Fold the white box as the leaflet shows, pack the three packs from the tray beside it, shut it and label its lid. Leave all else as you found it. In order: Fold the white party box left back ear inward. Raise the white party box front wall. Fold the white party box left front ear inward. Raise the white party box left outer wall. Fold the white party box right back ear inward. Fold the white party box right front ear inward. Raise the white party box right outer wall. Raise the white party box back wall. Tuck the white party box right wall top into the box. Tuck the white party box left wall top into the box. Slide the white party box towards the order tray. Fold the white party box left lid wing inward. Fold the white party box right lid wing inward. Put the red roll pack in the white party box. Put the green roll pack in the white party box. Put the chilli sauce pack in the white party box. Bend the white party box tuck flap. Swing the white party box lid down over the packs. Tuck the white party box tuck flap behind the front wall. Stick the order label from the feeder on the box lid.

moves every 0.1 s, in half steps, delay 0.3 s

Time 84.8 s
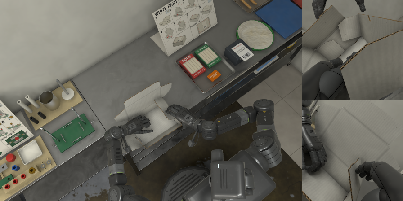C566 R517836368465589529432455558096t515481620i520613620m504613622r487613618l472609599e625812370 L470863363519596518419526448000t565405580i523419605m505415610r487422606l468431591e453816271

Ri502499500
hold
Rt500501500i502498501m500499500l500499500
R491502506500500500500t500505503i500495503m500494503r500495503l500495503 L497532494
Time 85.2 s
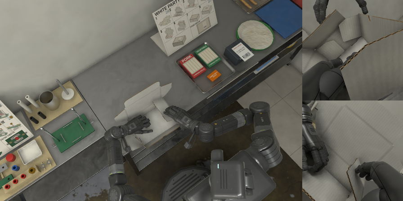C566 R515838367467589530433455559096t515481620i521613620m504613622r487613618l472609599e621815369 L470863363519596518419526448000t565405580i523419605m505415610r487422606l468431591e453816271

R487500510501502501500 L496534493
R483498514501504501500t500505503i500494503m500495503r500495503
R481498515504504501500t500506502m500498501r500497501l499502499 Lm500499504
R479498518503504500500t500512503i500493502m500497500r500494501l499500500 L496534493490500496500
R477500522499504499500t500516504i500492503m500496500e480496508 Lm500499505
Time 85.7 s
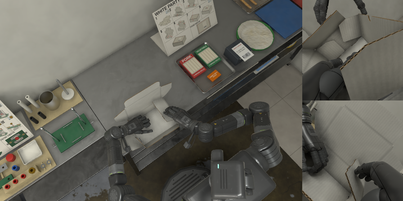C566 R514837368466589530434454559096t515485622i521610622m504608624r487610620l473603603e620816368 L470863363519596518419526448000t565405580i523419605m505415610r487422606l468431591e453816271

R476500527497504497500r500496500
R476502527497504497500t501512502i500492502m500493500r500495500l500498501
R477510519499506496500t501503501i501496501m500496500r500494500l500497501
R480520511500508492500i501499500
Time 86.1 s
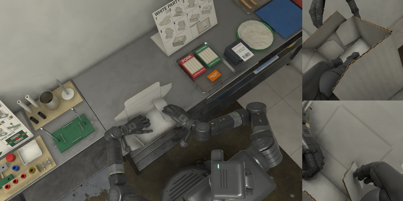C566 R511837371466588533436453561095t514494625i520603625m504604625r488603622l472600604e616816369 L470863363519597518419526448000t565405580i523419605m505415610r487422606l468431591e453815271

R483528503502508487500t503503501i500504499m500501500 Lm500500504
R483532500503508486500t502503501
R487526501503506489500t501502500i500505498 L499536493m500501504
R491514503t501501500m500501500 Lm501501504
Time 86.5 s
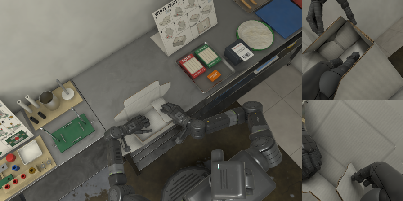C566 R508838374470590533437456564088t513494625i521594627m504599625r488597622l473594607e611817369 L469862363520596518419526448000t565405580i523419605m504414611r487422606l468431591e453815271

Ri501504499
Rt501501501
Lm501502504
hold
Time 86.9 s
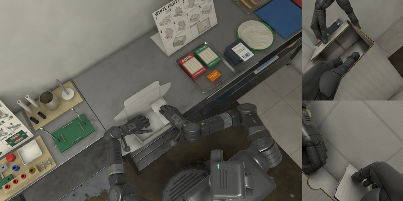C566 R506842374478591535437459566091t514492624i520596627m504600625r488597622l473593608e606819368 L469862363520596518419526448000t565405580i523419605m504414611r487422606l468431591e453815271

Rt500501501
Lm500502503
hold
R494508506501500496500i500501500m500501500r500501500l499504498
